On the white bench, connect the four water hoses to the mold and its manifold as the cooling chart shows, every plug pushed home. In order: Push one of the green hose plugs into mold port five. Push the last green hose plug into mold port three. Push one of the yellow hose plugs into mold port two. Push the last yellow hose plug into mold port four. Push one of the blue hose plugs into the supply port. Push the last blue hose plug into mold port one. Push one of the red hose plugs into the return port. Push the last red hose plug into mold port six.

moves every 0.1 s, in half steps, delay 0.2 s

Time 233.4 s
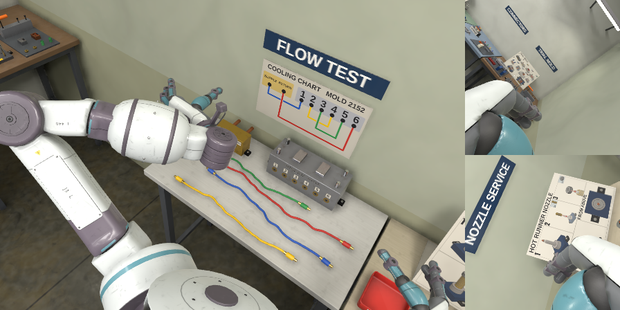C547 R613681342500507600594535497119t521486652i530630654m506630655e619764236 L482654461517509598599497483119t521513652i530370654m506370654e392631396

hold
B499502503
B497506509
B494512518
B491518527
B488524534
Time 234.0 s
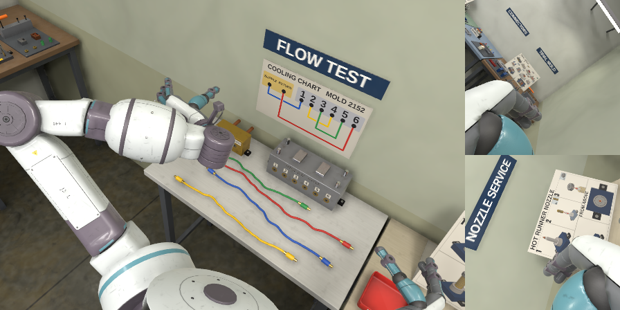C547 R610681347497507600594535500119t521486652i530630654m506630655e618764242 L475654462514509599599498486119t521514652i530370654m506370654e387631396

B486528541
B484531546
B482533549
B482534550
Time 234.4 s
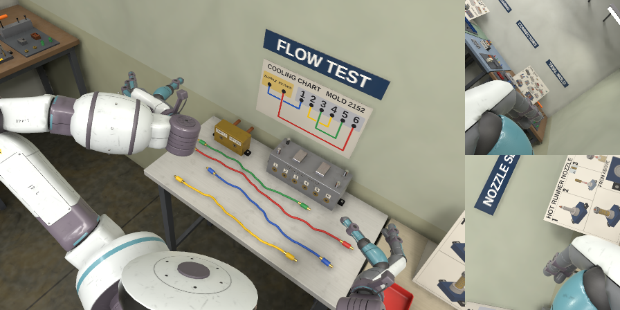C547 R590681372485507599593535511119t521486652i530630654m506630655e611764268 L442654470502509600600497498119t521514652i530370654m506370654e363631393

B482534550
B483533549
B484530546
B486527541
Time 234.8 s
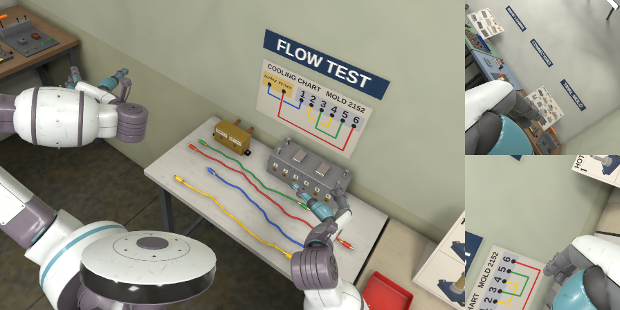C547 R561681399471507595590535525119t521486652i530630654m506630655e598764300 L400654474487509599599497513119t521514652i530370654m506370654e334631385

B488523534
B491518526
B494512518
B497506510
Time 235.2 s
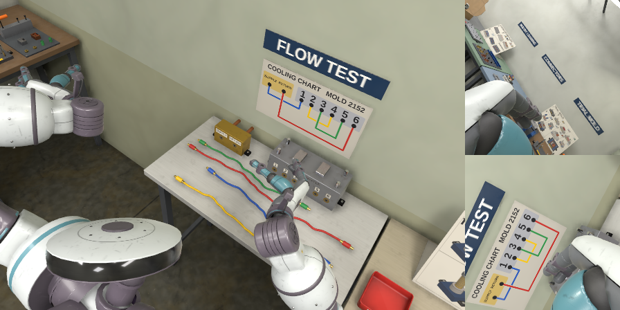C547 R538681415461508592587535534119t521486652i530630654m506630655e586764320 L370654472477509597597497523119t521514652i530370654m506370654e314631377

hold
hold
hold
hold
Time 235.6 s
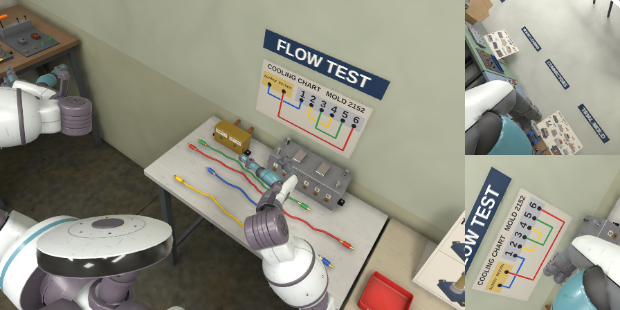C547 R535681417459507591587535536119t521486652i530630654m506630655e584764323 L366654471475509596597497525119t521514652i530370654m506370654e311631375

hold
hold
hold
hold
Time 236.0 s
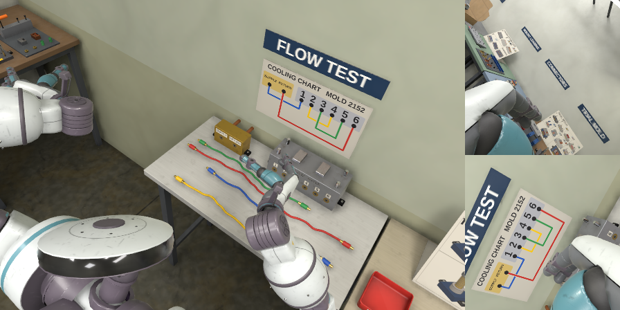C547 R535681417459507591586535536119t521486652i530630654m506630655e584764323 L366654471475509596597497525119t521514652i530370654m506370654e311631375

Ri499500500m500498500
Ri497500500m500476498
Ri494500500m501446482
Ri493500499m502432454
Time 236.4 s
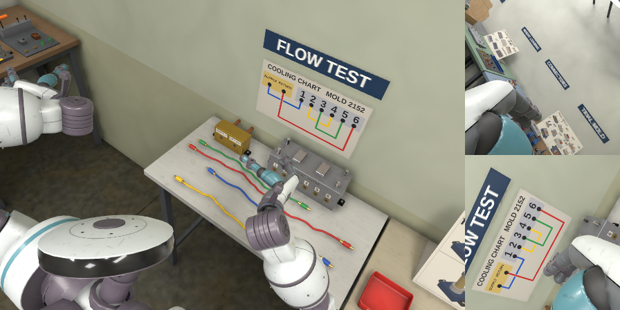C547 R535681417459507591586535536119t521486652i529630654m506625654e584764323 L366654471475509596597497525119t521514652i530370654m506370654e311631375

Rm502449448
Rm502477461
hold
Rm501498492
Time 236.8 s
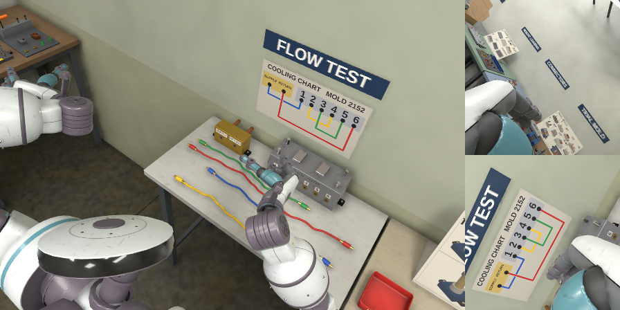C547 R535681417459507591586535536084t521486652i522626654m508555603e584764323 L366654471475509596597497525119t521514652i530370654m506370654e311631375

Rm500500494
Li499500500m500502500
Li497500500m500524498
Li494500500m500554482
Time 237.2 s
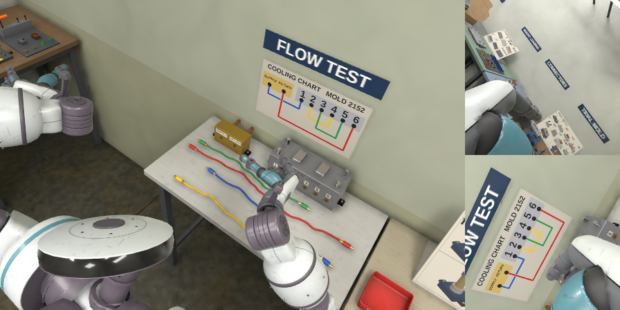C547 R535681417459507591586535536083t521486652i522625654m508555593e584764323 L366654471475509596597497525119t521514652i530370654m506370654e311631375

Li493500499m502568454
Lm503550448
Lm502523461
hold
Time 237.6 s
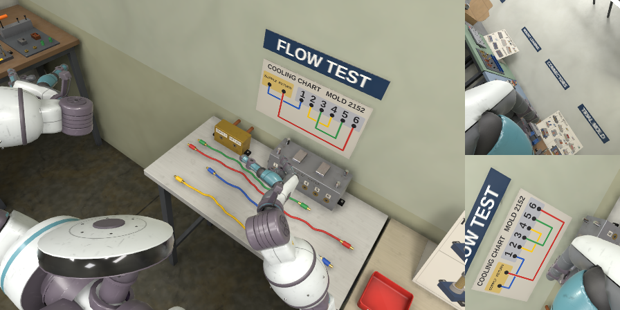C547 R535681417459507591586535536084t521486652i522625654m508555593e584764323 L366654471475509596597497525090t521514652i523373654m507434625e311631375

Lm500502492
Ri499499500 Li499501500m500500494
R502502500498500498500t500503501i499496500 L502504504500502496500t500497501i499504500
R504504502496498496500t500507501i499493500 L504510508498506488500t500493501i499507500
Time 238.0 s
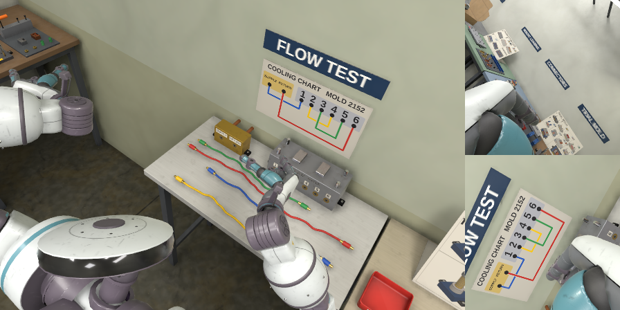C547 R535681417459507591586535536083t521486652i522625654m508555593e584764323 L366654471475509596597497525083t521514652i522375654m508446595e311631375

R506508504494496492500t500510501i500493499 L507520516495512480500t500490501i500507499
R508510504490496490500t500511501i500493499 L509526522493516474500t500489501i500507499e468538509
R512514506487496486500t500510500i500493499 L513530524493516468500t500490500i500507499e478524495
R514516505485494485500t500510500i500492500 L517528523493518466500t500490500i500508500e476530497
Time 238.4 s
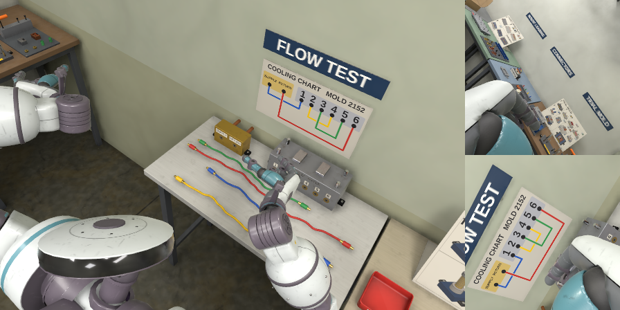C547 R536683418458514590587532536068t522496653i521614655m508555593e585762321 L368658475484515598597485518068t522504653i521386655m508445593e306637378

R518518505483494483500t500511500i500490500 L523526523493520466500t500489500i500510500
R516518507483494483500t500511500i500489500 L523526523491520468500t500489500i500511500
R514518509483494483500t500511500i500489500 L523528525491520468500t500489500i500511500
R514518507481494483500t500510500i501489500 L527526523491520466500t500490500i501511500
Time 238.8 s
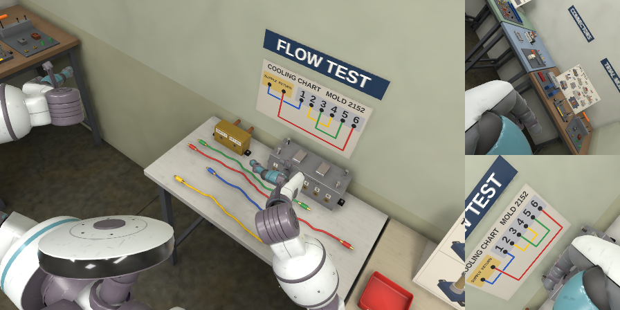C547 R539686419457528586589526537052t522507653i521605655m508555593e588759318 L373664479500521598593464508052t522493653i521395655m508445593e302643379

R516518505481494483500t500510500i501489500 L529524521491518466500t500490500i501511500
R516518507483494483500t500510500i501489500 L531522521491518468500t500491500i501512500
R516520507483492481500t500510500i501488500 L531520521489518468500t500491500i501512500
R516518507483492481500t500510500i500495500 L533520521489518466500t500490500i500505500
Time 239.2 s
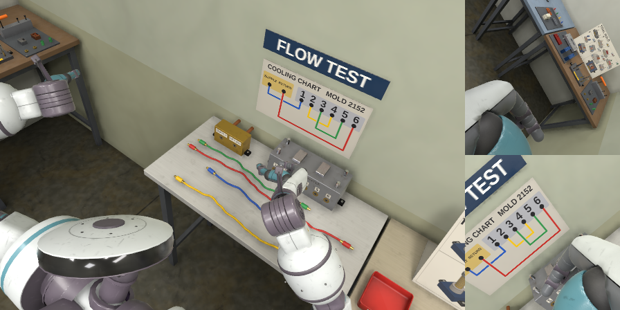C547 R543692420458546578591519538031t522521653i522589655m508555593e591752315 L380671484521526594580440498031t522479653i522410655m508445593e293661388

R514520507483494483500t499510500i500495500 L533518521489518466500t500490500i500505500
R514518509483494483500t500502499i500495499 L533518521489518466500t500501500i500501500
R514518509481494483500t501514496i503481495m500500497 L533516519489518466500t501492498i502513497m500500498
R516520507481494483500t500501500i500499500m500499500 L533516519489518466500t500499500i500501500m501500500
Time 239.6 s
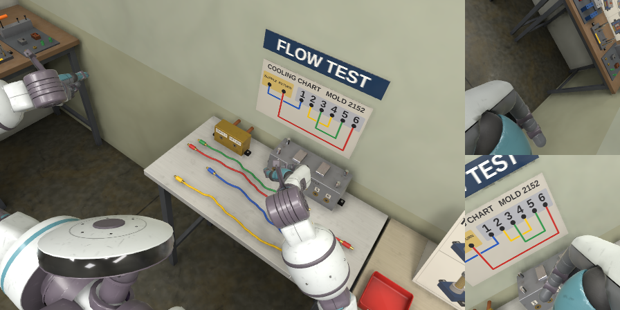C547 R546697422461561569590511542016t521532653i523582655m508555593e592748314 L389675489540526588562421495017t522469654i523418655m508445593e290674396

R514518507483494483500t500502501m500500501e512464490 L531516519489518468500t500495500
R512520508483494481500t500497501i499506502m500500502e517450477 L531516519489516468500t499498501m500500501
R514518507483494481500t501514496i502487496m500500497e513454483 L531516519489514466500t500489497i501510497m500500499
R514518507483494483500t500501500i500502500m500499500e508470496 L527516521489514464500t500499500i500499500m499500500
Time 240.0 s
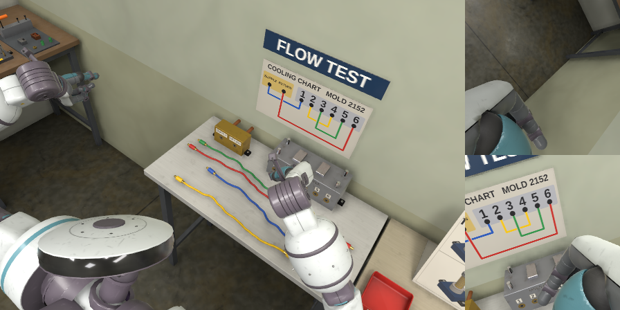C547 R550702423468575558589504545012t521534653i523579654m508554593e595740312 L397678493557521580539408496013t522466653i523419655m509445593e288686401

R514520509483494483500i499505501m500500501 L525520521489514464500i500498500
R514520509483494483500m500500502e506474500 L521522521489512464500m500500501
R514520507483492483500e508458492 L519522521489510464500
R514520507483494483500e508458492 L517524519489508464500
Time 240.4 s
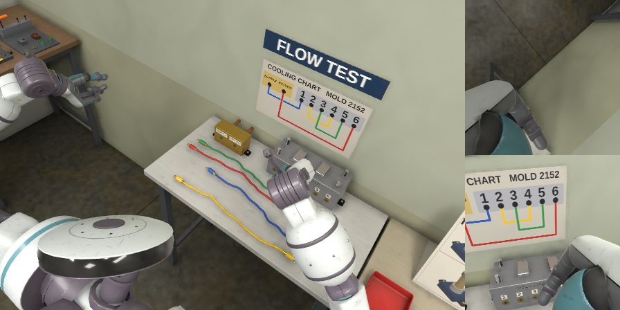C547 R553706424475584548587499548009t521537653i523579654m508554593e596735312 L402681496567512573517401501011t522464653i523420654m508445592e287691401

R512520508483494483500 L513526520489506464500
R512520510483494483500 L511530520491506464500
R512522510483494483500 L509532518490504462500
R512522510483492481500e500476508 L507534516488502462500
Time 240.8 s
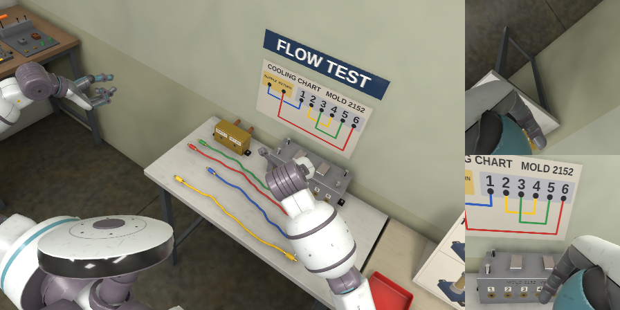C547 R556711426486593534584494554011t521536653i523580655m508554593e597727313 L407687501572497569486401510012t522465653i523419654m509445593e285696397

R512520510483492481500e504458498 L508534512488500462500
R514520507483494483500e502460502 L508534508488498462500
R512522508483494483500e498476512 L510536506489496464500
R512522510483494483500 L512536504489496464500
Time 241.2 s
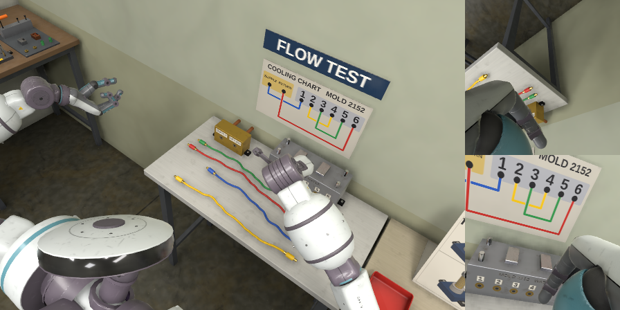C547 R560716427497598521580490559011t521536653i523580655m508554593e597720314 L409693504569482570459411518012t522465653i523419654m509445593e283700394

R512522510483494483500 L516532499489496464500
R512522510483494483500e498480512 L516530497489496464500
R512522508483492481500e498460506 L520526493489496464500
R512522508483492481500e498464506 L522522491489494464500
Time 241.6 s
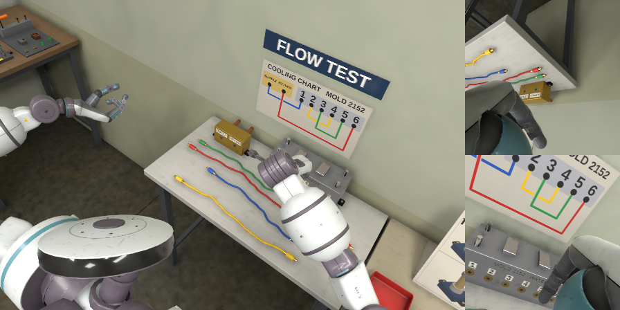C547 R563721428508599510576488564011t521536653i523580655m508554593e597718317 L412699505562473574439425523012t522465653i523419654m509445593e282704392

R512522508483494483500e497482514 L526518489487494465500
R512526510483494483500e497490516 L530516489485494465500
R512526510483494483500 L532512489485494465500
R512524510483494483500 L532510489485494465500
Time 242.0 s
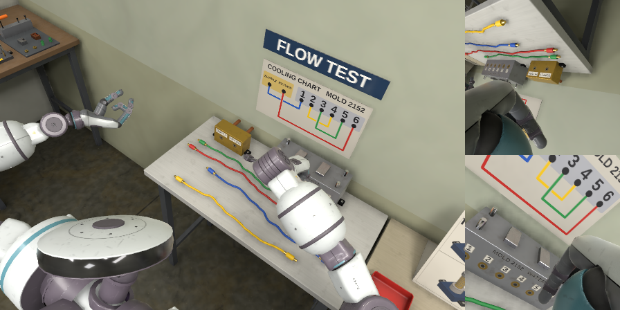C547 R566727430523597496570486570011t521536653i523580655m508554593e596711320 L417703503547465581418450527012t522465653i523419654m509445593e282713394

R512524508483492483500 L533508487483494467500
R512524508483492483500 L536506489483494469500
R512524508483494481500 L536506491481494469500
R512524510483494481500 L538504492479494469500
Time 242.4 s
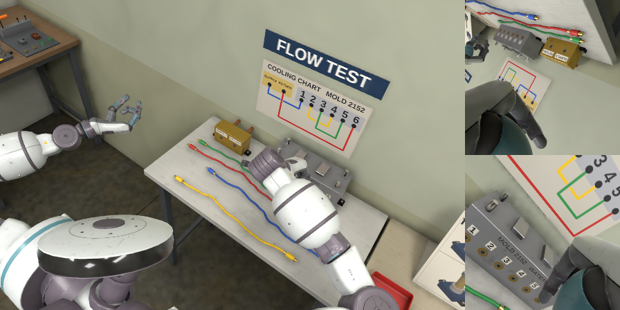C547 R570732431536592485564487576011t521536653i523580655m508554593e595710324 L424705501534465587407476527012t522465653i523419654m509445593e284719400

R510526510483494483500 L538506496477492471500
R510526508483494483500e495490516 L542508498477490473500
R510528506483492481500 L544510502475488473500
R508530508485494481500 L544514508473488475500
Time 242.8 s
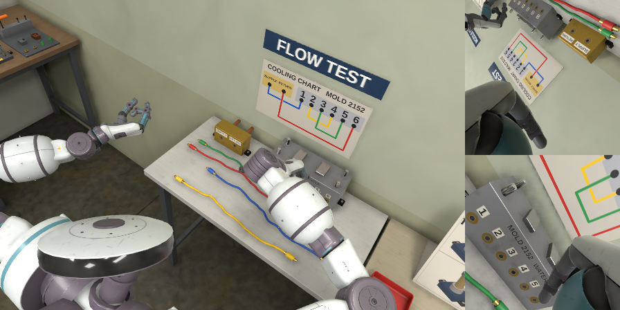C547 R572736432548585477560488579011t521536653i523580655m508554593e594709327 L431707500523473594403499523012t522465653i523419654m509445593e288719407

R506532508485494483500 L547520514471486479500
R504532508483494481500 L549526518471484481500
R502534506485496481500 L551532522471482485500
R500536506485496481500e489498526 L553536526469480487500
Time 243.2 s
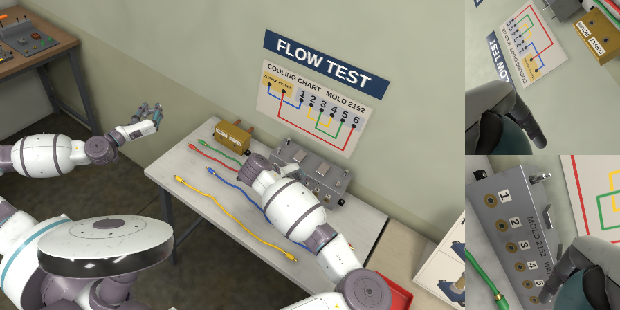C547 R575742434560574470554490583011t521536653i523580655m508554593e592708331 L440711503510491599403520511012t522465653i523419654m509445593e296716422

R500536506485494481500e491496522 L555540528470476489500
R500534506485494481500e491500522 L557546528470474493500
R500532504487496482500e491504522 L561550526472472497500
R500526504489498486500e491502520 L563552522474472499500
